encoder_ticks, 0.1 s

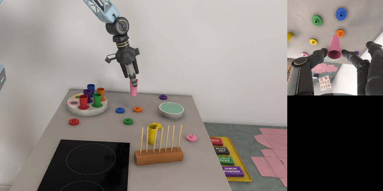R joints -19 32 -4 106 -12 25 -57, 762 168 193, 31 -4 -95, 12 99 0, 36, tips 0 -32 176, 30 95 176, 0 27 178, -30 100 174. Torso joints 662. Camera 452 -1009 687, 27 86 -43, 96 -27 7
1830,2413,2004,3258,1912,2332,1403,36,0,-32,176,30,95,176,0,27,178,-30,100,174,662

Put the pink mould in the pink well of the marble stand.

1780,2368,1985,3328,1898,2320,1452,21,0,-24,174,30,94,176,0,15,175,-30,96,176,662
